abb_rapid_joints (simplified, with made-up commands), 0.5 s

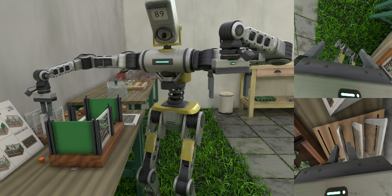R joints 98 72 -109 71 -84 80 -15, 442 -534 142, 0 0 -100, 22 -98 0, 26. L joints 112 80 -92 115 -78 106 -113, 350 361 292, 0 0 -100, 50 -87 0, 110. Torso joints 395. Base. Camera 1095 456 457, -85 -48 -23, -48 87 -5
T_ROB_R: MoveAbsJ [97.9,72.4,-108.7,70.5,-84.0,80.1,-15.2], v10, fine, tool0;
T_ROB_R: g_MoveTo 26.2;
T_ROB_L: MoveAbsJ [112.4,79.5,-92.2,114.9,-77.6,106.2,-113.0], v10, fine, tool0;
T_ROB_L: g_MoveTo 110.0;
Set_torso [395.0];
Set_base [0.0,0.0,0.0];

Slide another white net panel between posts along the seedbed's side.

T_ROB_R: MoveAbsJ [96.9,72.3,-108.8,70.4,-83.9,79.0,-15.3], v20, fine, tool0;
T_ROB_R: g_MoveTo 0.2;
Set_base [-0.1,0.0,0.0];
